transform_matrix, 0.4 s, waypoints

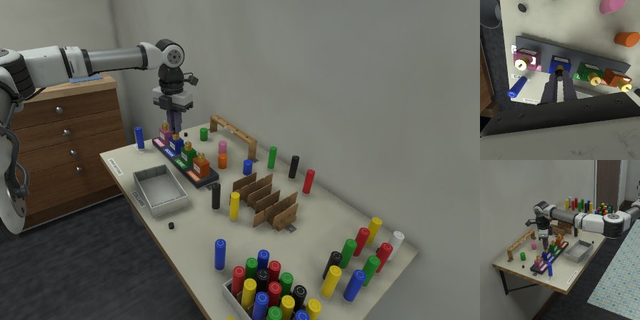R 688 342 108, 0 0 -100, 42 -91 0, 12. Base. Camera 323 -357 521, 57 60 -56, 76 -65 7
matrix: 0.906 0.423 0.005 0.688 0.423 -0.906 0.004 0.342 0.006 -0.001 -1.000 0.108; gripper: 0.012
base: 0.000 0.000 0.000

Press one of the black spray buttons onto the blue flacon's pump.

matrix: 0.906 0.423 -0.002 0.688 0.423 -0.906 0.000 0.342 -0.002 -0.001 -1.000 0.114; gripper: 0.000
